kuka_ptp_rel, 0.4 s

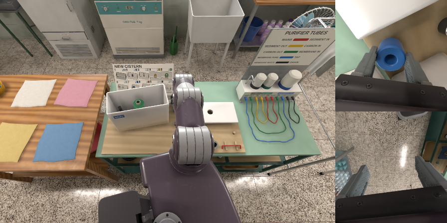R joints 27 -3 17 127 0 39 -27, 294 -307 486, 0 0 -100, 0 100 0, 94. L joints 76 95 12 43 1 30 54, 170 641 59, 1 0 -100, -76 -65 0, 56. Torso joints 933. Base. Head 76 60. Camera -43 67 1032, 12 49 -86, 97 -24 0

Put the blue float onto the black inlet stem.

L: PTP_REL {A1 -0.01, A2 -1.45, A3 0.56, A4 1.17, A5 0.00, A6 -0.25, A7 0.00}
L: GRIP(46.0)
